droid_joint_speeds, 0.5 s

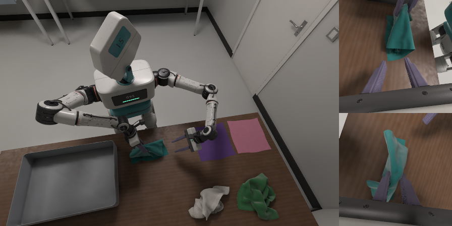R joints 135 21 -123 122 101 -42 1, 408 -6 897, 30 28 -91, 95 0 31, 27. L joints 88 53 -83 86 126 -87 -53, 458 180 899, -21 -59 -78, -97 3 24, 50. Torso joints 249. Base. Camera 752 -38 1888, -46 23 -86, 35 93 6

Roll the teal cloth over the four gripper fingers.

[0.00, 0.00, 0.00, 0.00, 0.00, 0.00, 0.00, 0.86, 0.00, 0.00, 0.00, 0.00, 0.00, 0.00, 0.00, 0.61, 0.000, 0.000, 0.000, 0.000]
